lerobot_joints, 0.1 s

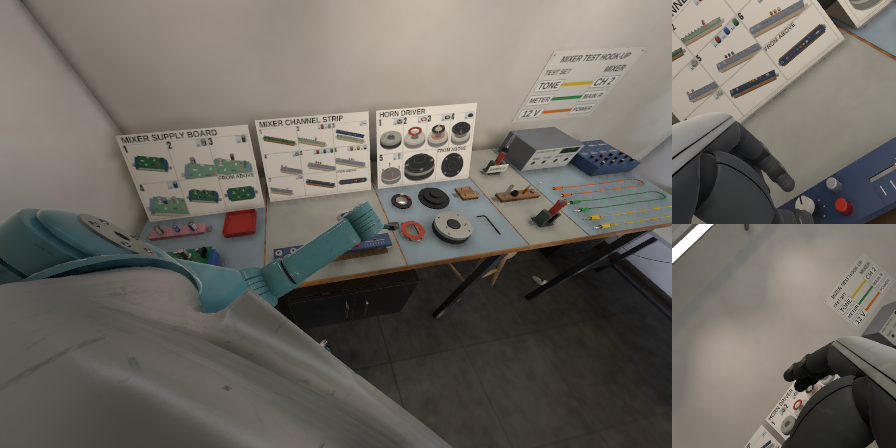R joints 9 44 20 106 121 -59 37, 438 -300 448, 0 100 10, 100 0 2, 96, tips 15 -12 123, 21 106 124, 4 106 125. L joints 18 11 -23 101 -20 -101 72, 460 253 81, 1 0 -100, -57 -82 0, 11, tips 15 -28 125, 15 -65 126, 6 -43 74. Torso joints 428. Base. Head 35 50. Camera 97 44 640, 53 37 -77, 57 -82 0
{"right_j1.pos": 9.5, "right_j2.pos": 43.9, "right_j3.pos": 20.2, "right_j4.pos": 105.9, "right_j5.pos": 121.2, "right_j6.pos": -58.7, "right_j7.pos": 36.7, "right_grip.pos": 100, "right_thumb_x.pos": 15.0, "right_thumb_y.pos": -12.0, "right_thumb_z.pos": 123.1, "right_index_x.pos": 21.2, "right_index_y.pos": 105.6, "right_index_z.pos": 124.2, "right_middle_x.pos": 4.0, "right_middle_y.pos": 106.3, "right_middle_z.pos": 125.3, "left_j1.pos": 17.9, "left_j2.pos": 11.5, "left_j3.pos": -23.4, "left_j4.pos": 101.0, "left_j5.pos": -20.1, "left_j6.pos": -100.6, "left_j7.pos": 71.7, "left_grip.pos": 11, "left_thumb_x.pos": 15.2, "left_thumb_y.pos": -28.3, "left_thumb_z.pos": 124.6, "left_index_x.pos": 15.3, "left_index_y.pos": -65.3, "left_index_z.pos": 125.6, "left_middle_x.pos": 6.2, "left_middle_y.pos": -43.2, "left_middle_z.pos": 73.8, "t1.pos": 427.6, "forward.pos": 0.0, "left.pos": 0.0, "turn_left.pos": 0.0, "pan.pos": 35.0, "tilt.pos": 50.0}

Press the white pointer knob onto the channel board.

{"right_j1.pos": 9.5, "right_j2.pos": 43.9, "right_j3.pos": 20.2, "right_j4.pos": 105.9, "right_j5.pos": 121.2, "right_j6.pos": -58.7, "right_j7.pos": 36.7, "right_grip.pos": 100, "right_thumb_x.pos": 15.0, "right_thumb_y.pos": -12.0, "right_thumb_z.pos": 123.1, "right_index_x.pos": 21.2, "right_index_y.pos": 105.6, "right_index_z.pos": 124.3, "right_middle_x.pos": 4.0, "right_middle_y.pos": 106.3, "right_middle_z.pos": 125.3, "left_j1.pos": 16.0, "left_j2.pos": 12.9, "left_j3.pos": -21.0, "left_j4.pos": 103.6, "left_j5.pos": -18.3, "left_j6.pos": -97.3, "left_j7.pos": 72.6, "left_grip.pos": 11, "left_thumb_x.pos": 15.0, "left_thumb_y.pos": -28.5, "left_thumb_z.pos": 124.6, "left_index_x.pos": 14.7, "left_index_y.pos": -65.5, "left_index_z.pos": 125.4, "left_middle_x.pos": 6.2, "left_middle_y.pos": -43.8, "left_middle_z.pos": 74.3, "t1.pos": 427.6, "forward.pos": 0.0, "left.pos": 0.0, "turn_left.pos": 0.0, "pan.pos": 35.1, "tilt.pos": 50.0}
